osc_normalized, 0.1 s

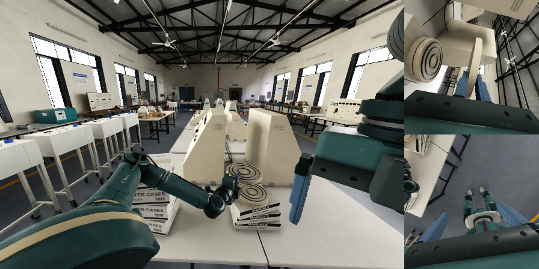R 287 28 543, 0 0 -100, 0 -100 0, 110. L 582 350 326, 99 17 -1, 1 -1 100, 17. Camera 93 69 699, 65 70 -29, 73 -68 0

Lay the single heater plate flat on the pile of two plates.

[0.000, 0.000, 0.000, 0.000, 0.000, 0.000, -1.00, 0.053, -0.085, -0.099, 0.003, 0.001, 0.083, 1.00]
